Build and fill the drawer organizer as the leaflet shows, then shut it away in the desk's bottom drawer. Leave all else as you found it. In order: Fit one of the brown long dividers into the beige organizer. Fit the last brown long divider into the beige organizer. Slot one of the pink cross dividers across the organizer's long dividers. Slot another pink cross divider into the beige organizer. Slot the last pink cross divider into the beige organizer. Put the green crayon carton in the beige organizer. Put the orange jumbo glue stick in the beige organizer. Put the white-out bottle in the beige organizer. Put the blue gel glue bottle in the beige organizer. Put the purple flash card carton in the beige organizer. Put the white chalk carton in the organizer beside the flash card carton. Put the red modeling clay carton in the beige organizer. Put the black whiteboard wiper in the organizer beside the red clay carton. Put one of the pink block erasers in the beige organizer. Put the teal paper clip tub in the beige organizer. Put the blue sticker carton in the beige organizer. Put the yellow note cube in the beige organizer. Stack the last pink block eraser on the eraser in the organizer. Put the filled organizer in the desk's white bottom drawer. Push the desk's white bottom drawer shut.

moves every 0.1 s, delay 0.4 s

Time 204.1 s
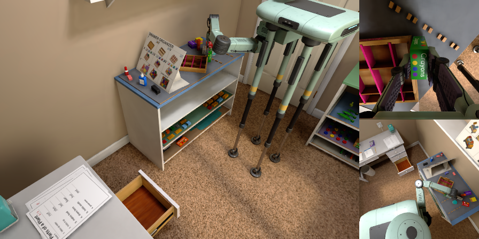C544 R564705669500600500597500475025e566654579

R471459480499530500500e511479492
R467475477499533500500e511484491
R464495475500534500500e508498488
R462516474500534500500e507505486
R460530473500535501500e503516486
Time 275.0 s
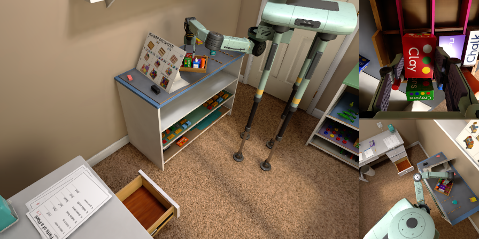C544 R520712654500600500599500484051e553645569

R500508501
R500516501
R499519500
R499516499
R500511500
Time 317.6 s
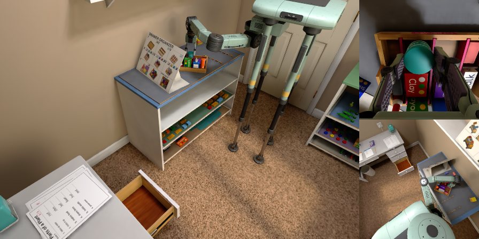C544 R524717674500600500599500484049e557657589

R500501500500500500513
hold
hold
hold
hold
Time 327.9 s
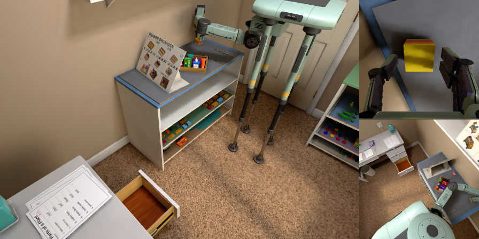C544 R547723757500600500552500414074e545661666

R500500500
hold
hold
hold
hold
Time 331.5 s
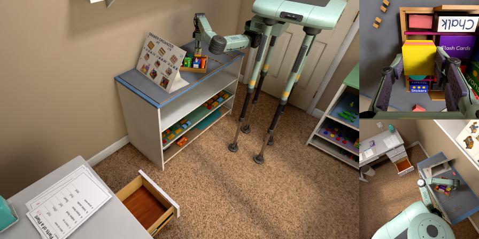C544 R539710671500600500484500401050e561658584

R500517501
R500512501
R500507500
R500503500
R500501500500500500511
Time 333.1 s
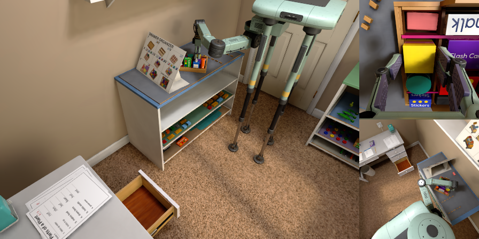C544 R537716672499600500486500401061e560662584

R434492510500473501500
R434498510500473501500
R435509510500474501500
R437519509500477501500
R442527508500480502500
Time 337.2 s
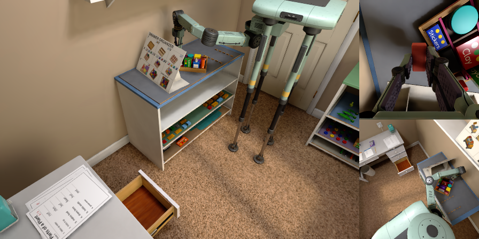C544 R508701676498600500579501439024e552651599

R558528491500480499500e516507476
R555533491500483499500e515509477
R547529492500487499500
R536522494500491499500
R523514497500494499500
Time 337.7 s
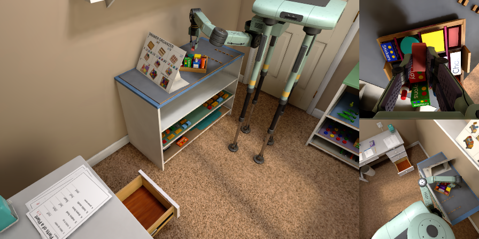C544 R539707671499600500596501473024e563647585

R511507499
hold
hold
hold
R500508499
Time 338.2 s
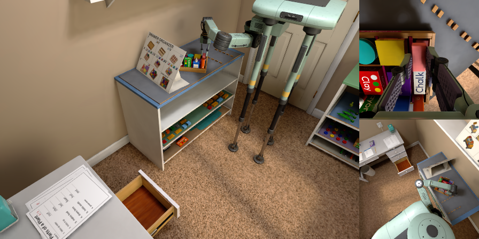C544 R553715669500600500599500485024e567649579

R501515498
R501515499501500500500
R501509500
R501504500
R500501500500500500511
R500500500
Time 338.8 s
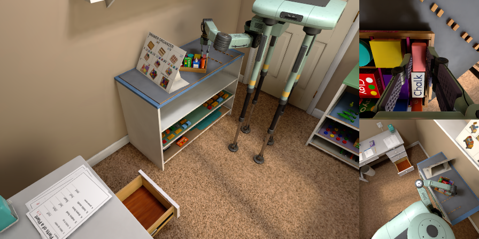C544 R553719668500600500599500485024e567652579

R500500500
hold
hold
hold
R500494500
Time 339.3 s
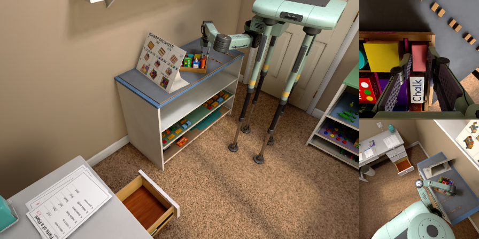C544 R553721668500600501599500485035e567652579

R500485500
R500475500
R500468500
R500471500
R500480500
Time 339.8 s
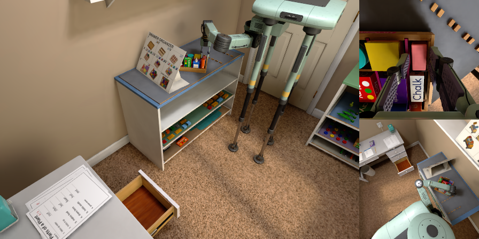C544 R553716668500600500599500485035e567651578

R500492500
hold
R500500500
hold
hold
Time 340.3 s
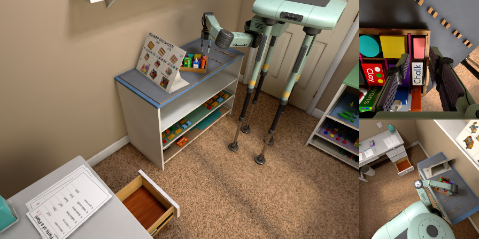C544 R553706668500600501599500485035e569646579

B495502502
B485504505
B474507508
B464509510
B455511513
B447513516
B442515517
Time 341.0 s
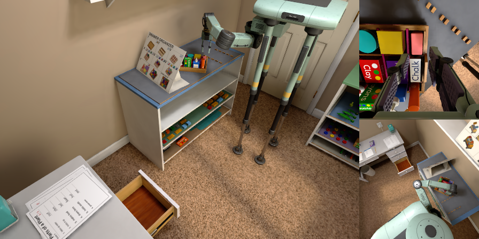C544 R557706660500600500599500486035e573646573

B437516519
B436516519
B434516520
B435515519
B438515519
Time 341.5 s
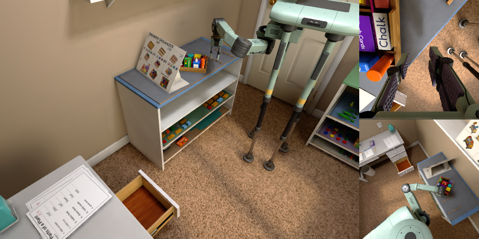C544 R572706633500600501600500492035e594646545

B442514517
B448513516
B456511513
B465509510
B476506507
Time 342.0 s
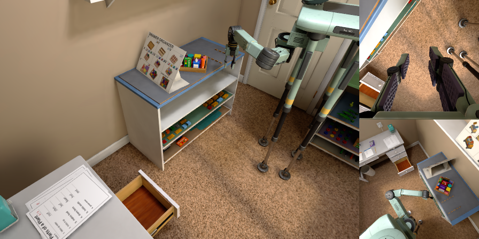C544 R596706597500600501600500499035e622646513

B486504505
hold
hold
hold
hold
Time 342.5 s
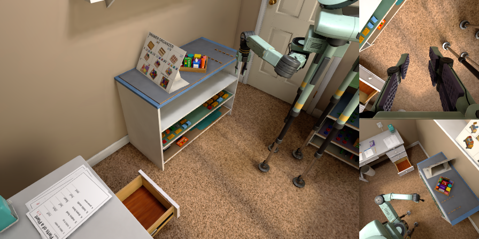C544 R606706583500600501600500502035e637646498

hold
hold
hold
R495501507500501500489
R489501515
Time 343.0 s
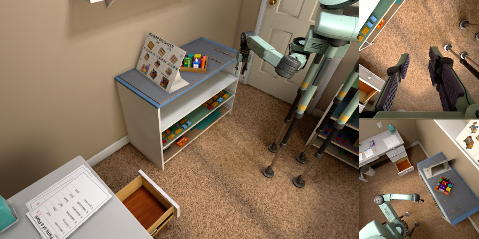C544 R606706583500600500600500502035e637646498

R480502528500502500500
R471503539500503500500
R466504546500504500500
R464505550500504500500
R463504551500504501500
R462504551500504501500
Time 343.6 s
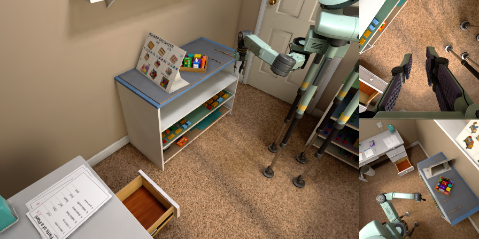C544 R598707594500600500600500499024e625645508

R463504550501504501500
R463505551501504501500
R463505550500504501500
R463504551500504501500
R466504547501503501500
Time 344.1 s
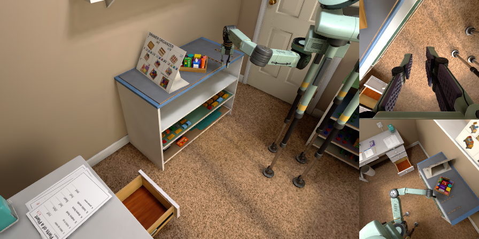C544 R578709621501600500600499492024e606647536

R470503541501503502500
R477502530
R486502518501501501500
R493501508501501501500
hold
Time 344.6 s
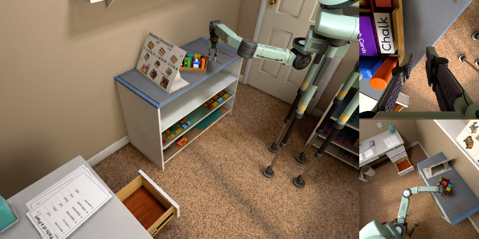C544 R561711644502600499599498486024e599652565

hold
hold
R500509501
R500517501
R500517501
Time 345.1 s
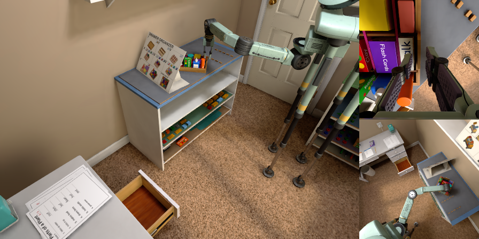C544 R556712651500600500599500484024e599653571

R500512500
hold
hold
R500500500
R500500500500500500476
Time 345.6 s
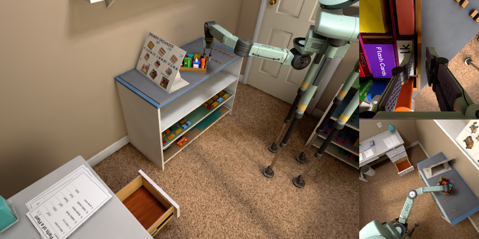C544 R556717652500600500599500484024e598656571

hold
hold
hold
hold
hold
hold
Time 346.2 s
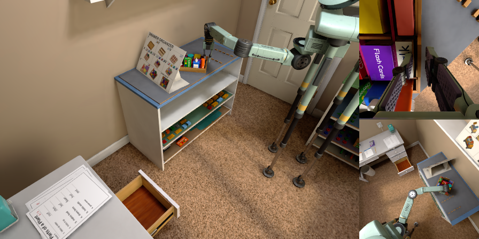C544 R556718651500600500599500484012e598656571

hold
hold
hold
hold
hold
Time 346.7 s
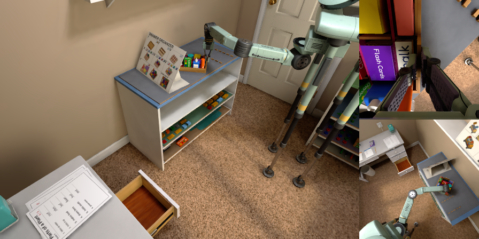C544 R556718651500600500599500484006e598656571

hold
hold
R500500501
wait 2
R500498498
R500496495
R501496488500501500500
R501496481500503500500
R501496474500505500500
R501497470500508500500
R501497469500511500500
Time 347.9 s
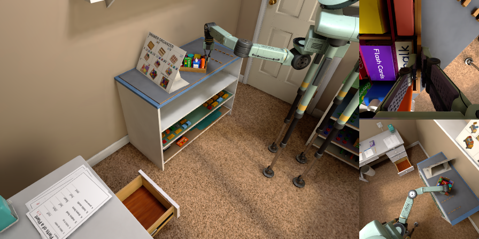C544 R557718650500600500598500482005e598656569

R502497470500513500500
R501497472500514500500
R501498475500515500500
R502497478500515500500
R502498477500516500500
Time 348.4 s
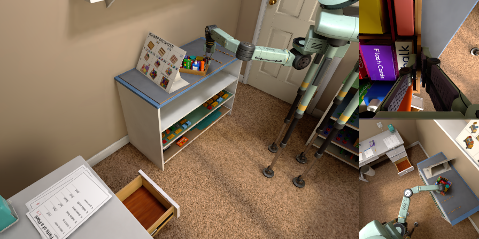C544 R557718636500600500594500466005e599655554

R502497477499516500500
R502497476500517500500
R502497475500516500500
R502497473500515500500
R502498471499514500500
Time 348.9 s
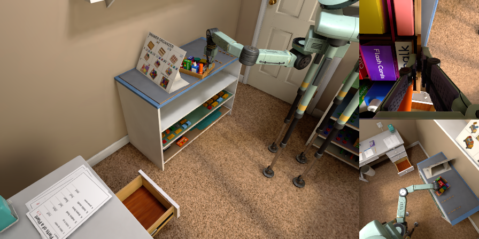C544 R558718622500600500579500439005e602656542

R503498471499512500500
R502498473500508500500
R501497478500504500500
R501497485
R501497492
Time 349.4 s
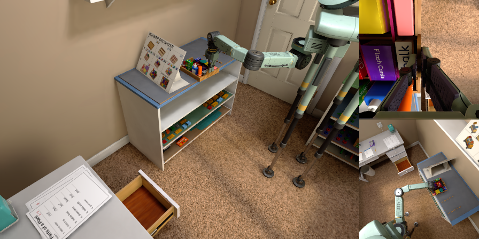C544 R559718607500600500559500419005e607656530

R500499496
R500501498500499500516
hold
hold
hold
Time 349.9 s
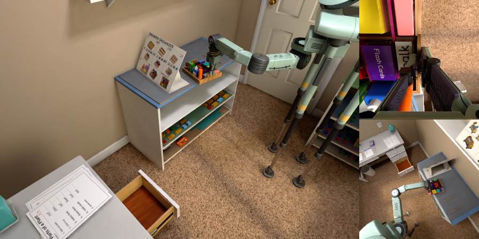C544 R559718600500600500555500417005e609656525

hold
hold
hold
hold
R500500500502500502540
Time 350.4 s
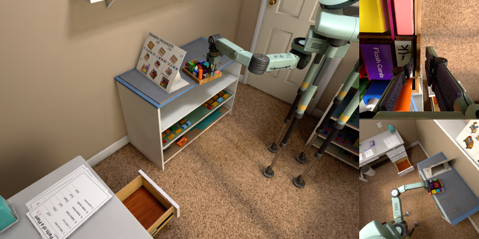C544 R559718600500600500556500417022e610657524

R501500500505501504540
R501500499510501507540
R501500498515501510540
R502501496520501513540
R503502496523500515535
R503503496524500515500
R503505497524500515500
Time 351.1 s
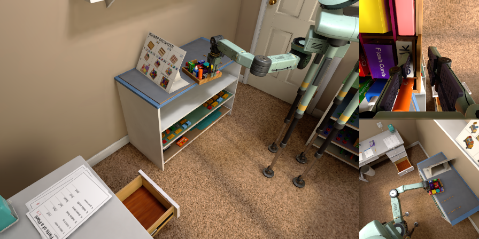C544 R559718600490599514554517418043e615660515

R502506497523500515500
R502508498524500515500
R501508498524500515500
R501509499523500516500
R500509501523500516500e549567508
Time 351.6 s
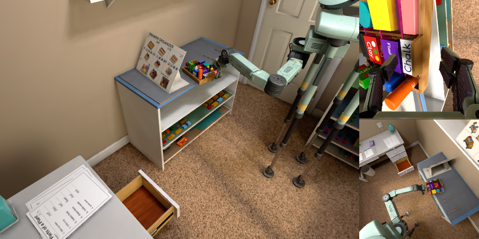C544 R561720598467581549544559433078e637683494

R499509503524500515500e545566518
R497509505524500515500e539564528
R495507507522500515500e533564540
R493504510518500513500e521554543
R493502511512500509500e509538537
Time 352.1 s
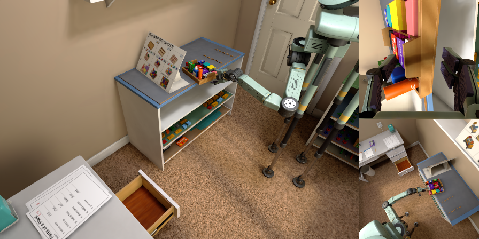C544 R561724598450541576522591466078e662717494

R493501511506500504500e499519522
R493500511e492505509
R493501510e490499502
R494501508
R496501506
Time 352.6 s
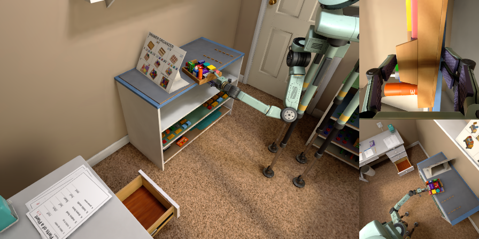C544 R558727603445503583502600498078e672741513

R498500503500500500460
R499500501500500500460
R500500500500500500460
R500500500500500500460
R500500500500500500460
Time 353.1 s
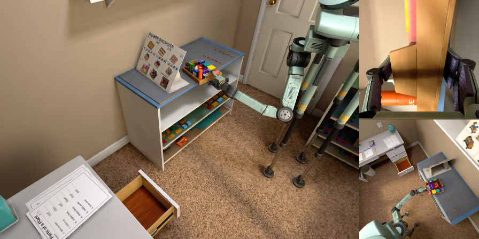C544 R555727607445503584502600498078e668741514

R500501501500500500460
R500501501500500500490
R500501500500500501490
R500500500501500501490
hold
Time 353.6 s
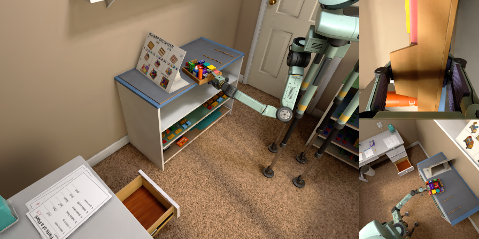C544 R555727607445503584502600498061e667740513

hold
hold
hold
hold
R500494500
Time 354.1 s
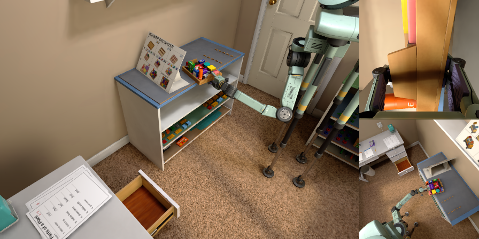C544 R555728607445505584502600496058e667739512

R500492500503499501500
R501486500
R502482501
R501478501
R501475501504500504500
R501478500
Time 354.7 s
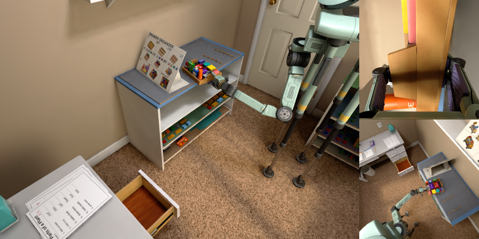C544 R555726607445506583504600495058e666737510

R501485500
R501492500
hold
hold
R500496501503500503500
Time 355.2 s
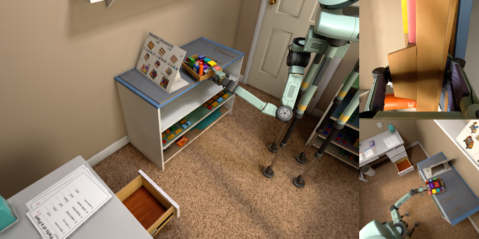C544 R555717607445504583502600497058e663733507

R500496501504500503500
hold
hold
hold
hold
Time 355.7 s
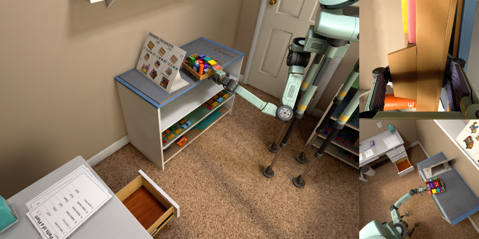C544 R555717607445503583502600497058e663734508

R502496501
R502495501
hold
R501495500503500503500
hold
hold
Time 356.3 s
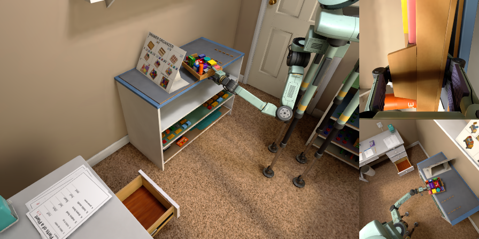C544 R555717607445503583502600498058e663734507

R502497503503501502500
R503496506
R506496510503502502500
R508495514503503503500
R511496520502505503500
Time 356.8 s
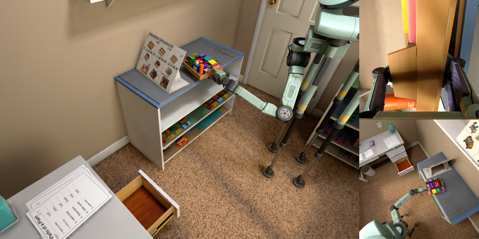C544 R555716607445502583501600498058e663734508

R514495524503506502500
R518495529503508502500
R521495533503509502500
R524495536503509502500
R529495539503510502500
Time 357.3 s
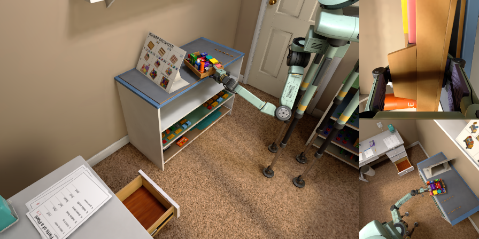C544 R559716615451503587501600498058e661734509

R532494540503511502500
R536494541503512502500
R537494540503512502500
R539495538503513502500
R539495534503512501500
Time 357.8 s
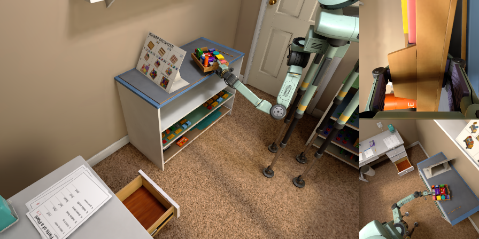C544 R573715635468503595500600497058e654735513

R539494532504511501500
R536494527504510501500
R533495523503509501500
R528496518503508501500
R526496515504507501500
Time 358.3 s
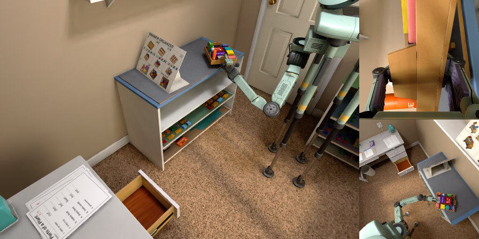C544 R591715653488503599499600497058e646735519

R520496512504505500500
R516496509503504500500
R511496505
R507495503504502500500
hold
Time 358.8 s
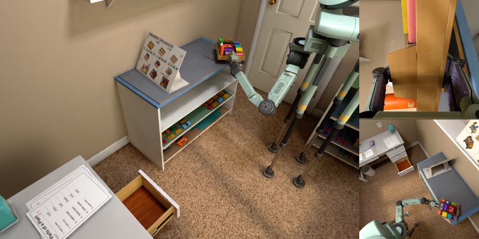C544 R607714663503503600498600497058e642736523

hold
R501497500
R501497500504500499500
hold
hold
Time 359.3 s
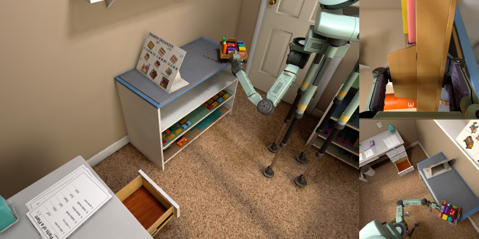C544 R611714665508503600499600497058e641736524

hold
B499503501
B496508504
B492514508
B488519510
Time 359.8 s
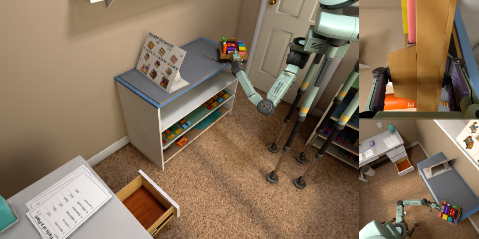C544 R611714665507502600500600498058e642736524

B485524513
B483528515
B481532517
B478536519
R501496500504500500500 B476539521
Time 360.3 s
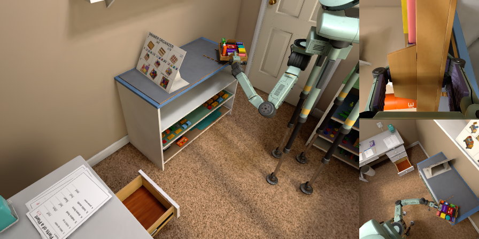C544 R609714655505503600500600497058e643736512

B475540522
B475541523
R501496500 B475542523
B474543523
B474542523
